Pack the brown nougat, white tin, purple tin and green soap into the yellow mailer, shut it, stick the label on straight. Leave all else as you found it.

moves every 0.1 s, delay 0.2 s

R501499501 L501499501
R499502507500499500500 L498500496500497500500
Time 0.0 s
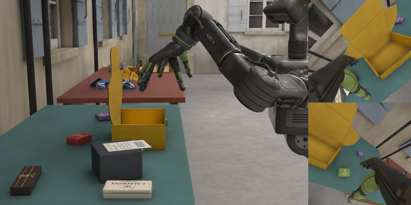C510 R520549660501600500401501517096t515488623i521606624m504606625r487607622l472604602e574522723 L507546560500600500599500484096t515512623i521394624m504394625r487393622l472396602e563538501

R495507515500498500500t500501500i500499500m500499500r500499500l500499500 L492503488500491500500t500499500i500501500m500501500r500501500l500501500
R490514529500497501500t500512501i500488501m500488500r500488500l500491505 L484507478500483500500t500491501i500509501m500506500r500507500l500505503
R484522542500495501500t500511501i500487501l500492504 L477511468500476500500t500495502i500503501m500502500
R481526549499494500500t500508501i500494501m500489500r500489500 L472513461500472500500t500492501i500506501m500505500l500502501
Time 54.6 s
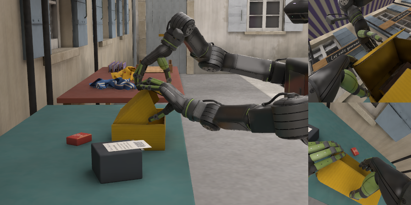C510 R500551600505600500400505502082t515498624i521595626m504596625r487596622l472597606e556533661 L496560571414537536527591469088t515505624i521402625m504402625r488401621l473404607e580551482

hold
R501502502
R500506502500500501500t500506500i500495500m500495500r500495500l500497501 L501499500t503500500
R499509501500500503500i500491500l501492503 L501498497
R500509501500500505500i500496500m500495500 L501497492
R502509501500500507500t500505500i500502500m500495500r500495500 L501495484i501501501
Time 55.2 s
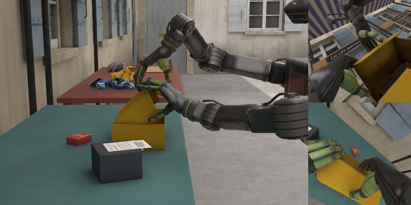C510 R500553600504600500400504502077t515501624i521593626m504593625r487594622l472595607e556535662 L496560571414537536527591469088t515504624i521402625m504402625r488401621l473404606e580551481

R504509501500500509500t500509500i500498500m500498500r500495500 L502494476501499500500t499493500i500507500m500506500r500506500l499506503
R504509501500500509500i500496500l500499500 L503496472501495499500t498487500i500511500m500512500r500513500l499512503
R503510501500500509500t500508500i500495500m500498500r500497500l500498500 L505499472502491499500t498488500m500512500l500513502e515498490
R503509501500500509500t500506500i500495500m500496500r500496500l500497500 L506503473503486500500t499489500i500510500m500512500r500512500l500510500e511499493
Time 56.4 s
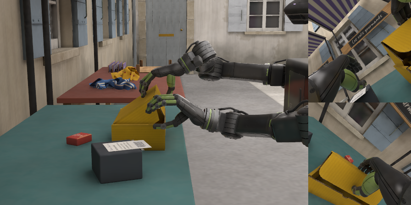C510 R500561600462593501407462502056t515514624i521584625m504584625r487583622l473582609e557545673 L502566536408539492540592499033t515478625i521430626m504430626r488430621l473427609e591554474

R504507501500500511500i500495500m500495500l500498500 L504515481502486499500t500498500i500499500m500501500e493507506
R505507501500500511500t500505500i500495500r500499500l500498500 L500516488502491500500i500498501e494506505
R506510501500500510500t500505499m500495499l500498500 L497520494501496500500i500497501e495508505
R506511501500500507500t500505499i500495499l500498500 L497517497500498500500e496505503
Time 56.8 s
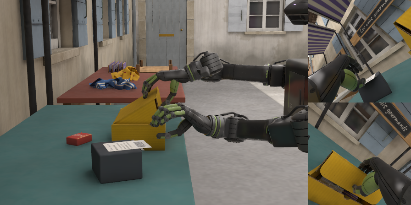C510 R501563600447585501415447501050t515516624i521581626m504581626r487582622l473579609e558547675 L504571526413542473540591512024t516472624i521434625m504432625r488431621l473429609e588558476

R506510501 L499508500e498503501
R505508501500500501500r500499500 L500502501
R504504501 L501500501
R503502501l500499500
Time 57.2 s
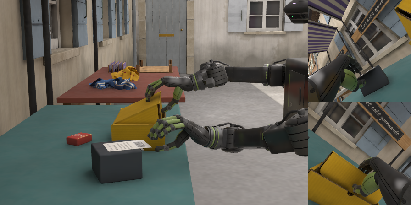C510 R503568600440580501420440501048t515518624i521580625m504580625r487581622l473577609e558550676 L502578524414542471540591514027t515474624i521432626m504432625r488431621l473429609e587560477

Rr500499500
hold
hold
Rr500499500 L497498500
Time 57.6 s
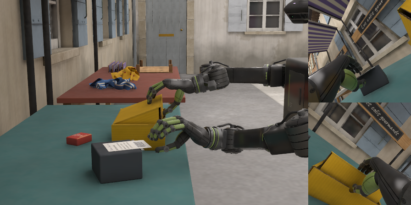C510 R504569600440580501420440501047t515518624i521580625m504580625r488580622l473577609e558550676 L503578524414542471540591514027t515474624i521432626m504432625r488431621l473429609e587560477

R502499501500500499500t500503500i500497500 L493498499t500495500i500506500m500505500r500505500l500505500
R504500501500500497500t500501500i500499500m500499500 L489498498
R507500501500500496500t500499500i500501500m500501500r500502500l500501500 L487498497t500495500i500506500m500505500r500505500l500505500
R509500501500500495500t500497500i500503500m500503500r500504500l500504500 L488498497t500496500i500506500m500505500r500505500l500505500
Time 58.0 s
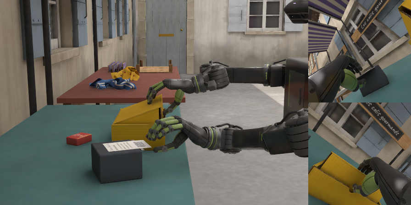C510 R504569600441581501419441501047t515518624i522580625m504580625r488580622l473576609e558550676 L500578523414542471540591514023t515472624i521435626m504434625r488433622l473431609e586560477

R510501501500500493500t500494500i500504500m500504500r500506500l500506500 L491498498t500496500i500506500m500505500r500505500l500505500
R510504501500500492500r500504500 L496498499t500496500i500506500m500505500r500505500l500505500
R509507500499500491500r500502500l500502500 Lt500496500i500506500m500505500r500505500l500506500
R507511500499500492500 Lt500496500i500506500m500505500r500505500l500505500
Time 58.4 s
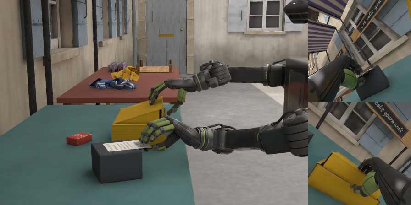C510 R508570600449586502414449501057t515514624i522586625m504586625r488584622l473581609e558550676 L495578522414542470540591514011t515467624i521442626m504441625r488440622l473438609e585560478

R506514501500500494500 Lt500495500i500505500m500505500r500505500l500506500
R504514501 Lt499495500i500502499m500505500r500505500l500505500
R502512501i500498500m500496499 Lt499495500i500501499r500504500
R502510501 Lt500496499i500506498m500501499r500507500l500506500
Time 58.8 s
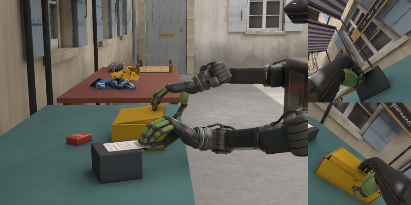C510 R511575600458591501409458501060t515513624i522586625m504588625r487585622l473582609e558553676 L495578522414542471539591514002t515463625i521447627m504446626r488446622l473444610e586559478

R501508501i500499500m500496499 Lt501491496i500508497m500502498
R501505501m500496500 Lt502485493i499510496m500504497r500502499
Li499508497r501503498
R500496501 Lm500502499
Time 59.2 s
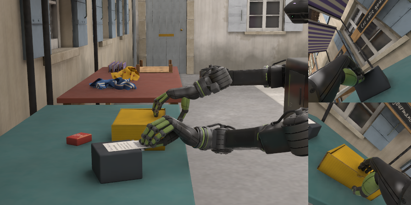C510 R511579600457590501410457501059t515512624i522585625m504587624r487585622l473582609e558555676 L495577522414541470539591514000t515462625i521450626m504448625r487450623l472450610e585559478

R500489501m500495501 Lr501502499
R500483501
R501482501t500498500i500499500l500504500 L501501501
R501488501t500497500m500501500
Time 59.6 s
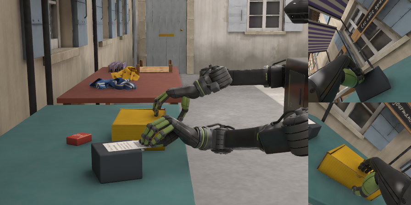C510 R511576600458591501409458501057t515512624i522585625m504583625r487585622l473582609e558553675 L495577522414541470539591514000t515462624i521450625m504448624r488450622l473451610e586559478

Rl500504500
hold
Rm500501500
R500498501
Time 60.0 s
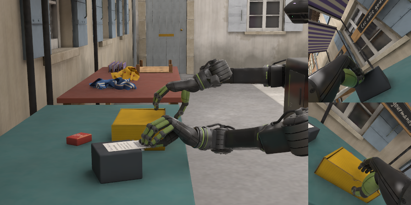C510 R511573600458591501409458501060t515510624i522584625m504584625r487585622l472587609e558552675 L495577522414541470539591514000t515462624i521450625m504448624r488450622l473451610e586559478

R498493504500498499500 L502498502
R494488509501493498500t500506500i499494500m500495500r500495500l500496500e504490515 L503494502
R486486518502485496500 L505488502
R480486526503479494500i500494500m500495500r500495500l500496500 L507482503499501501500
R476486531503474493500t500504500i500495500m500495500r500495500l500496500 L507476503499503504500e506491495
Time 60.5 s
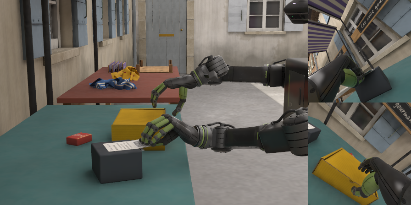C510 R507569604461592498408461490052t515513624i521580625m504581625r488582622l473584610e560549682 L495575522414542471539591514000t515461624i521450625m504448624r488450622l473451610e586559477

R473488532503472493500t500503500i500495500m500495500r500495500l500496500 L503473501498505508500e508490493
R471489532503472493500t500503500i500496500m500495500r500495500l500496500 L501471500497507510500
R471490531502472493500t500504500i500496500m500495500r500495500l500496500 L500471500497507511500
R472489531502473494500i500496500m500495500r500495500l500496500 L501475509497507510500
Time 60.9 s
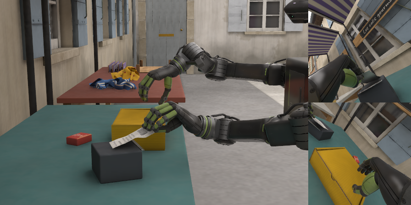C510 R496565617475596490416473452042t515517624i521574625m504575625r488576622l473579609e567547695 L497564523408532476531595508000t515460623i521451625m504448625r488452621l473451610e590555475

R475489529503474494500t500503500i500496500m500495500r500494500l500496500 L501482520497506507500
R482491521502479496500t500503500i500496500m500495500r500494500l500496500 L502490533498506504500e483501512
R489495513501487498500t500503500i500496500m500495500r500494500l500496500 L502497541498505502500e476501517
R495498508501494499500t500503500i500496500m500495500r500494500l500496500 L503499545498504501500e472502522
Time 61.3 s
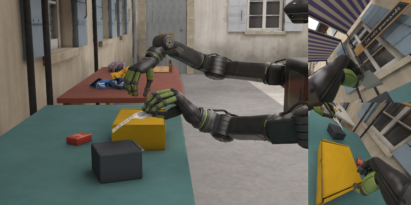C510 R485560629488598486438482424033t515521624i521570625m504569625r488569622l472574609e564545690 L496556531404521484521598502000t515460623i521451625m504448625r488452621l473451610e587555476

Rt500504500i500496500m500495500r500494500l500496500 L503499545498504500500e473502523
Ri500496500m500495500r500494500l500495500 L503499545498504499500
Rt500504500i500496500m500495500r500494500l500495500 L502499545498504500500
Rt500504500i500496500m500495500r500494500l500494500 L502499545498504500500t503487496m501503499e476505528
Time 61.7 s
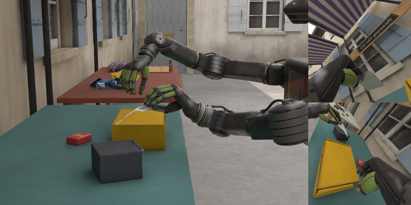C510 R484560631490599486442483421024t515525624i521565625m504563625r488562622l472569610e563544688 L497556551403521489521598498000t515460623i521451625m504448625r488452621l473451610e576556486

R501499500t500504500i500496500m500495500r500494500l500494500 L502500545498504500500e477503529
Rt500504500i500496500m500495500r500494500l500494500 L503500545498504500500e478501531
Rt499504500i500496500m500495500r500495500l500494500 L503500545498504500500e480502531
Rt499504500i500496500m500494500l500494500 L503498544498504500500e482503533
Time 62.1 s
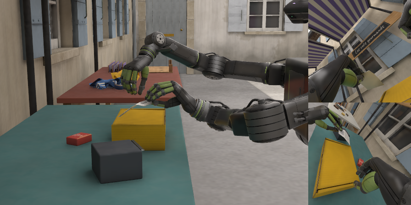C510 R484560631490599486441483421014t516529624i521560625m504557626r487554622l472562610e563544688 L497556571402520495521598494000t515460624i521451625m504447625r488452621l473451610e565557499

Rt500504500i500495500l500494500 L502500543498504500500e484502533
Rt500505500i500495500l501495500 L502501541499503500500e486502532
Rt500505500i500495500 L503502537499502500500e489505531
Rt500505500i500496500 L503503527e492503525
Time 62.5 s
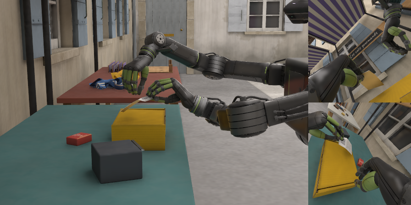C510 R484560631490599486441483421004t515534624i521554625m504551626r488551622l472554610e563544688 L498557591402520499520597490000t515460624i521451625m504447625r488452621l473451610e558558514

Rt500505500 L502502517e496504515
Rt500505500 L501501508e498503508
Rt500505500
Rt500504499i500497499m500499499
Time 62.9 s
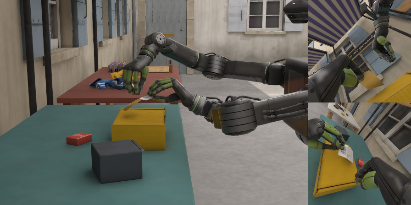C510 R484560631490599486441483421000t515539624i521551626m504551626r488551622l473553610e563544688 L498558600402520500520597489000t515460624i521451625m504447625r488452621l473451610e556560522

Rt501508497i500494498m500497499
Rt501503498i500496498m500499499
Rt501503499i499497499
R501499498i499497499 Lt504487496i499506498m500504498
L501499498
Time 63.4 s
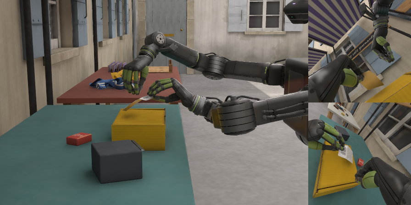C510 R484560631490599486441483421000t515541624i521551625m504550625r488551622l473553610e563544688 L498558600402520500520597489000t515460624i521451625m504447625r488452621l473451610e556560522

R501499498
hold
hold
hold
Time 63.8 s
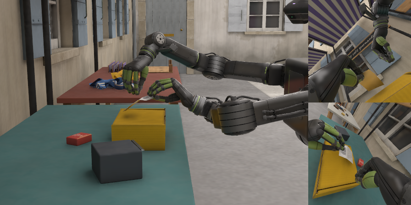C510 R484560630490599486441483421000t515541624i521551626m504550625r488551622l473553610e563544688 L498558599402520500520597489000t516459624i521449626m504447625r488452621l473451610e556560522

L501499499503500500500
L501500499505499500500
L501501499508499499500
L501501498510498499500
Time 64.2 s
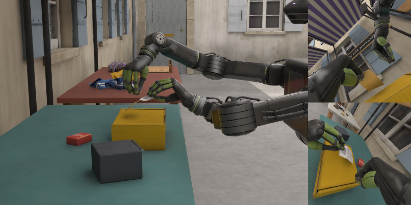C510 R484560630490599486441483421000t515541624i521551626m504550625r488551622l473553610e563544688 L498558599402520500520598493000t516459624i521449626m504447625r488452621l473451610e556561522

L502500498509498500500
L502499499506499500500
L501499499503499500500
hold
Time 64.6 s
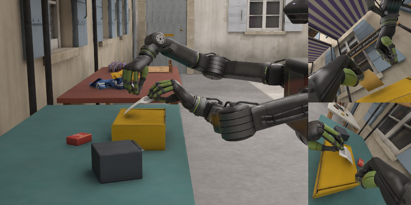C510 R484560630490599486441483421000t515541624i521551626m504550625r488551622l473553610e563544688 L498559599402521501521598506000t516459624i521449626m504447625r488452621l473451610e556565525

hold
R501499496 L501503500
R501500491 L502506500
R500504479 L502510500500501498500e501503499
